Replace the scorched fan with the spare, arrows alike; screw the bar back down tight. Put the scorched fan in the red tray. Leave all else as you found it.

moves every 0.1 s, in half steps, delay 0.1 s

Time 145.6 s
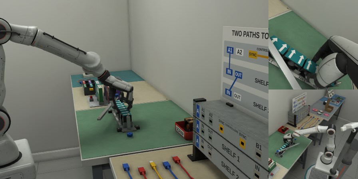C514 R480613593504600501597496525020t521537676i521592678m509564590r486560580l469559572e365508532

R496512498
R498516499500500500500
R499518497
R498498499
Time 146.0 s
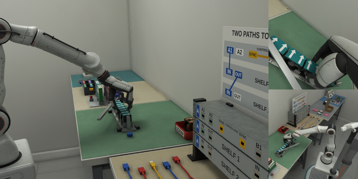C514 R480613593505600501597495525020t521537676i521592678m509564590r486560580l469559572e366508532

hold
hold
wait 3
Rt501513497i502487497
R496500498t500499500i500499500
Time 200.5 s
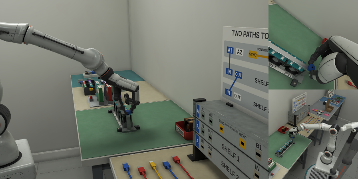C514 R486605565504600501597496524006t513547677i528585678m509563599r486559588l469558580e360507526

Rt510512497i496489497
Rt505500500i497500500
Rt503497500i499503500
Rt501496499i500504499
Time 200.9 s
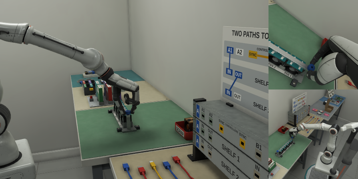C514 R486605564504600501597496524010t520544677i522588679m509563599r486559588l469558580e360507526

Rt498497499i503503499
Rt491500500i509500500
Rt485505500i514496500
Rt485509500i514492500
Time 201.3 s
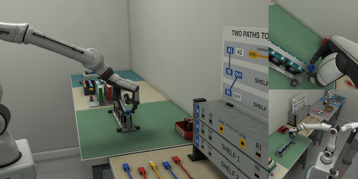C514 R486605565504600501597496524014t514541677i529590678m509563599r486559588l469558580e360507526

Rt491509500i508492500
Rt500510500i500491499
Rt508511499i495488497
Rt510511499i494488497
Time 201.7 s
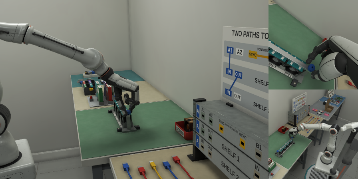C514 R486605565504600501597496524000t504553677i538579678m509563599r486559588l469558580e360507526

Rt511506499i495492498
Ri495493497
Rt512506499i495493497
Rt512507498i494493496
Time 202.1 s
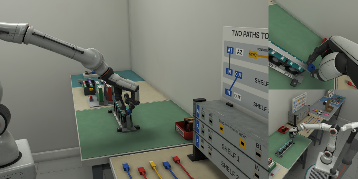C514 R486605565504600501597496524000t507551677i535580678m509563599r486559588l469558580e360507526

Rt513508497i493492496
Rt513509497i493491496
Rt513510497i494490496
Rt512512496i496489496
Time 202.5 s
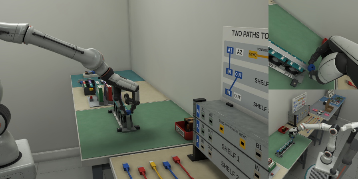C514 R487605565504600501597496524007t514546677i527585678m509563599r486559588l469558580e360507526

Rt510513496i498488496
Rt502499500i498502500
Rt500496500i499504500
Rt499496500i501504500
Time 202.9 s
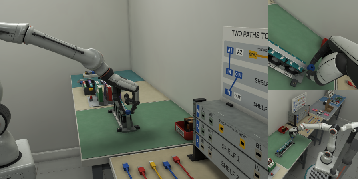C514 R487605564504600501597496524010t521544677i522588678m509563599r486559588l469558580e360507526

Rt494498500i506502500
Rt487502500i512498500
Rt484507500i515493500
Rt488509500i511491500
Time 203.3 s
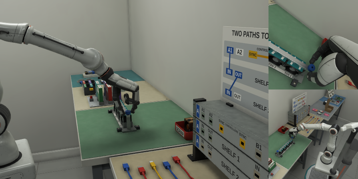C514 R486605565504600501597496524012t510543677i532589678m509563599r486559588l469558580e360507526

Rt497510499i504491499
Rt505511499i496490498
Rt510512499i494488497
Rt511507500i495492498
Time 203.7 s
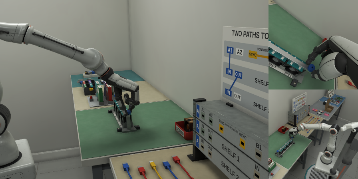C514 R486605565504600501597496524000t504552677i538579678m509563599r486559588l469558580e360507526

Rt511507499i495493497
Rt511507499i494493497
Rt512507498i494493496
Rt512508497i494492496
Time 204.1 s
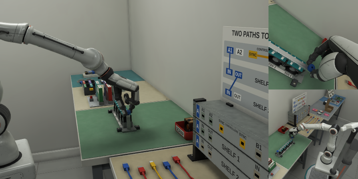C514 R486605565504600501597496524002t508550677i534582679m509563599r486559588l469558580e360507526

Rt513509497i494491496
Rt512510496i494490496
Rt511511496i495489496
Rt509512496i496489496
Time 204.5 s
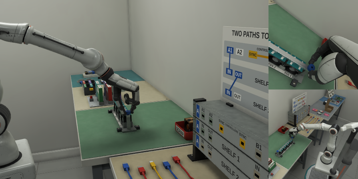C514 R487605564504600501597496524008t517546677i526586679m509563599r486559588l469558580e360507526

Rt503499500i497501500
Rt501497500i499504500
Rt500496500i500505500
Rt497497500i504503500
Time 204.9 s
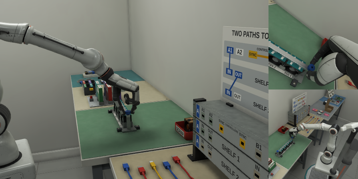C514 R486605565504600501597496524012t520543677i522589678m509563599r486559588l469558580e360507526

Rt490501500i510499500
Rt485506500i515494500
Rt485509500i513492500
Rt493509499i507492499
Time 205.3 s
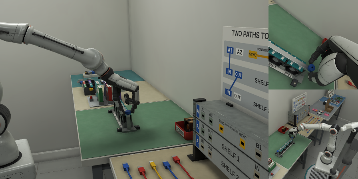C514 R486605565504600501597496524009t507545677i536587679m509563599r486559588l469558580e360507526

Rt502510499i499491498
Rt509511499i494488497
Rt510511499i494489497
Rt510507500i495493498
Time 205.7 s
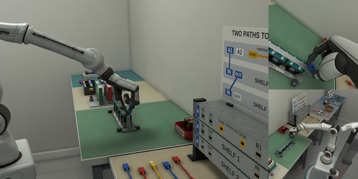C514 R486605565504600501597496524000t505553677i537579678m509563599r486559588l469558580e360507526

Rt511506499i495493497
Rt512507499i495493497
Rt512507497i494493496
Rt513508497i494492496
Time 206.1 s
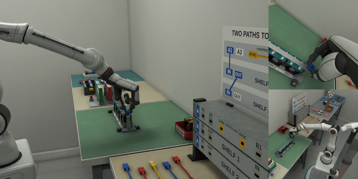C514 R486605565504600501597496524002t509550677i534582679m509563599r486559588l469558580e360507526

Rt513509497i493491496
Rt512511497i494490496
Rt511512496i496489496
Rt509513496
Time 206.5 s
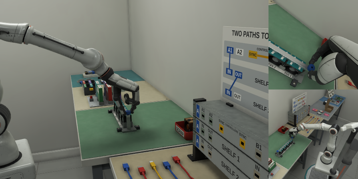C514 R487605564504600501597496524008t517546677i524586678m509563599r486559588l469558580e360507526

Rt503498500i498502500
Rt501495500i499505500
Rt499496500i501504500
Rt492499500i507501500
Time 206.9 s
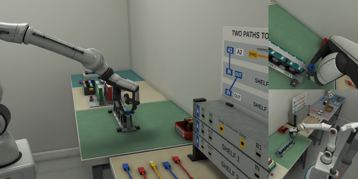C514 R486605565504600501597496524013t521542677i522590678m509563599r486559588l469558580e360507526

Rt486504500i513496500
Rt484508500i515492500
Rt490509500i510492500
Rt499510499i502492499
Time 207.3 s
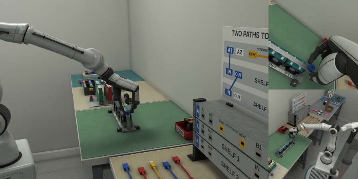C514 R486605565504600501597496524007t504546677i538585678m509563599r486559588l469558580e360507526

Rt507511499i496489498
Rt510512499i494488497
Rt511507500i495492498
Ri495493497
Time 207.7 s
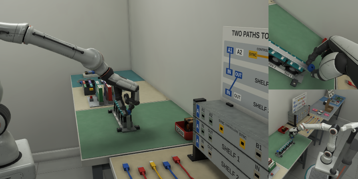C514 R486605565504600501597496524000t505553677i538578678m509563599r486559588l469558580e360507526

Rt511506498i494493496
Rt512507498i494493496
Rt512508497i493492496
Rt513509497i494491496
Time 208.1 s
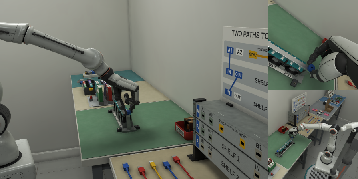C514 R486605565504600501597496524003t510549677i533583678m509563599r486559588l469558580e360507526

Rt513510496i494490496
Rt512511496i495489496
hold
Rt503499500i497501500
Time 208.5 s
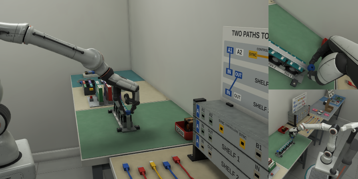C514 R487605564504600501597496524009t518545677i523586678m509563599r486559588l469558580e360507526

Rt502497500i499504500
Rt500496500i500504500
Rt495498500i505502500
Rt488502500i511499500
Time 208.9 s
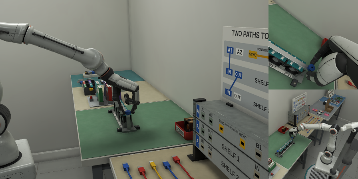C514 R486605565504600501597496524014t520541677i523590678m509563599r486559588l469558580e360507526

Rt484507500i515494500
Rt487509500i513492500
Rt495509499i505491499
Rt504510499i497490498
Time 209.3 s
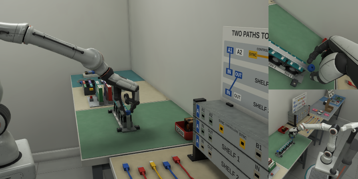C514 R486605565504600501597496524004t502548677i540583679m509563599r486559588l469558580e360507526

Rt510512499i494488497
Rt511507500i495492498
hold
Rt511506499i495493497
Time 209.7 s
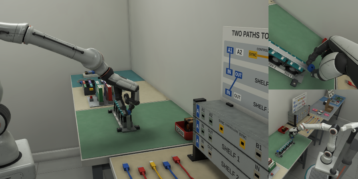C514 R486605565504600501597496524000t506552677i537579678m509563599r486559588l469558580e360507526

Rt511507498i494493496
Rt512507498i493493496
Rt513508497i493492496
Rt514509497i494491496
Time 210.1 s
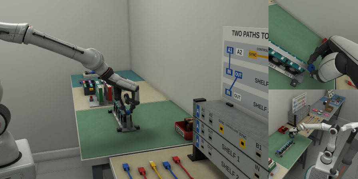C514 R486605565504600501597496524004t510548677i531584678m509563599r486559588l469558580e360507526

Rt513511496i495489496
Rt511512496i496488496
Rt504500500i497500500
Rt501497500i499503500
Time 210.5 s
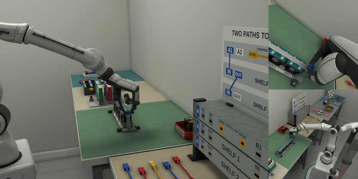C514 R487605564504600501597496524009t520545677i522587678m509563599r486559588l469558580e360507526

Rt500496500i500504500
Rt498497500i503503500
Rt491500500i509500500
Rt485505500i514496500
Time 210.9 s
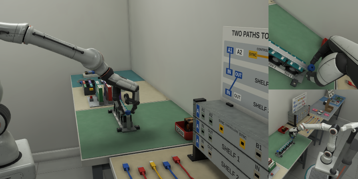C514 R486605565504600501597496524015t519541677i524590678m509563599r486559588l469558580e360507526

Rt485508500i514492500
Rt491509499i508492499
Rt500510499i500491498
Rt508511499i495489497
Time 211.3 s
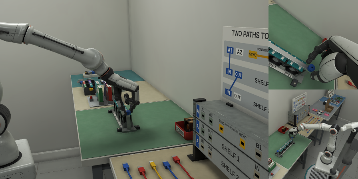C514 R486605565504600501597496524001t502550677i540582678m509563599r486559588l469558580e360507526

Rt510511499i494488497
Rt511507500i495492498
hold
Rt512507499i495493497
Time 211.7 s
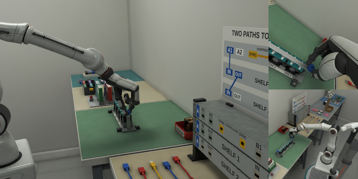C514 R486605565504600501597496524000t506552677i536580678m509563599r486559588l469558580e360507526

Rt513507498i494493496
Rt514508497i493492496
Rt513509497i493491496
Rt512510496i494490496
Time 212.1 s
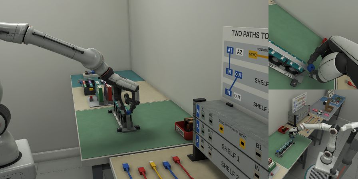C514 R487605564504600501597496524005t513547677i530584678m509563599r486559588l469558580e360507526

Rt511512496i495489496
hold
Rt503498500i498502500
Rt501496500i499505500
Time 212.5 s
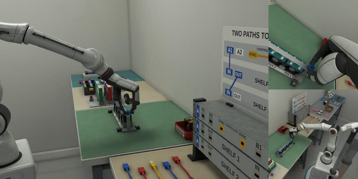C514 R487605564504600501597496524009t520545677i522586678m509563599r486559588l469558580e360507526

Rt500496500i501504500
Rt494498500i506502500
Rt487503500i512498500
Rt484507500i515493500
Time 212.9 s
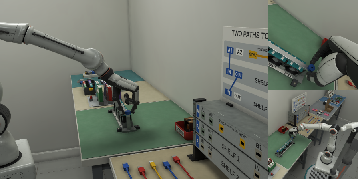C514 R486605565504600501597496524015t517541677i527590678m509563599r486559588l469558580e360507526

Rt488509500i511491500
Rt496509499i503491499
Rt505511499i496490498
Rt510512499i494488497
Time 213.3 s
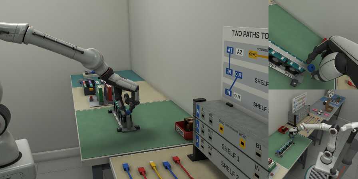C514 R486605565504600501597496524000t503552677i539580678m509563599r486559588l469558580e360507526

Rt511507500i495492498
hold
Rt511507499i495493497
Rt511507498i494493496
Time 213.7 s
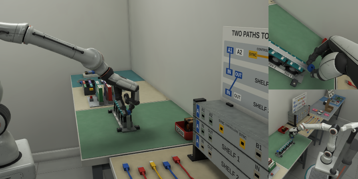C514 R486605565504600501597496524000t507551677i536580679m509563599r486559588l469558580e360507526

Rt512508497i493492496
Rt513509497i493491496
Rt513510497i494490496
Rt512511497i495489496
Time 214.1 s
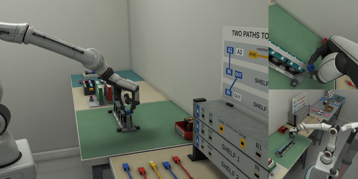C514 R486605565504600501597496524006t513547677i528585679m509563599r486559588l469558580e360507526

Rt511512496i497489496
Rt504499499i497501499
Rt503497499i499504499
Rt502496500i500504500
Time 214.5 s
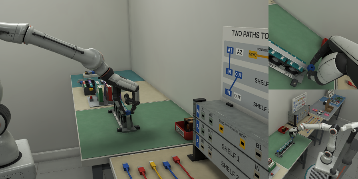C514 R486605565504600501597496524010t519544677i522587678m509563599r486559588l469558580e360507526

Rt497497500i504503500
Rt489501500i510499500
Rt484506500i514495500
Rt485509500i513492500
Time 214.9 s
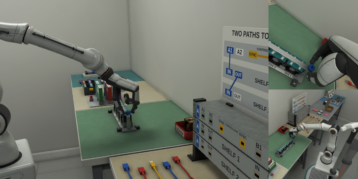C514 R486605565504600501597496524013t513542677i530589678m509563599r486559588l469558580e360507526

Rt493509500i507492500
Rt502510500i499490499
Rt509511499i494488497
Rt510511499i494489497
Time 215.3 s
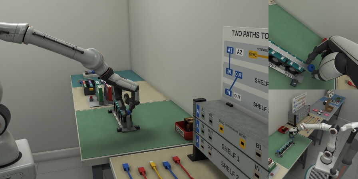C514 R486605565504600501597496524000t504553677i538579678m509563599r486559588l469558580e360507526

Rt511506499i495493497
hold
Rt513506499i495493497
Rt513507498i494493496
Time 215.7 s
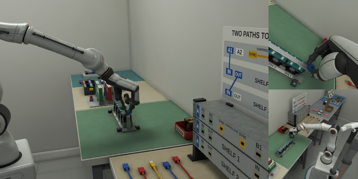C514 R486605565504600501597496524000t506551677i535580678m509563599r486559588l469558580e360507526

Rt514507497i493492496
Rt514509497i493491496
Rt514510497i494490496
Rt513511497i495490496
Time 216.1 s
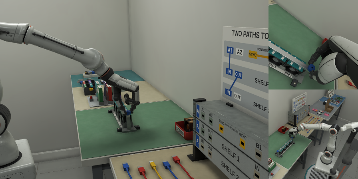C514 R487605565504600501597496524006t511547676i527585678m509563599r486559588l469558580e360507526

Rt513512497
Rt508497500i498503500
Rt506495500i499505500
Rt503496500i502504500
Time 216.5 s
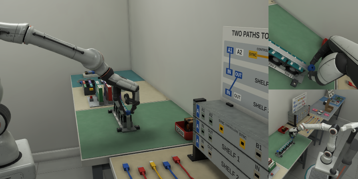C514 R487605565504600501597496524011t518544677i522588678m509563599r486559588l469558580e360507526

Rt493499500i507501500
Rt486504500i513497500
Rt484508500i514493500
Rt490509500i510492500
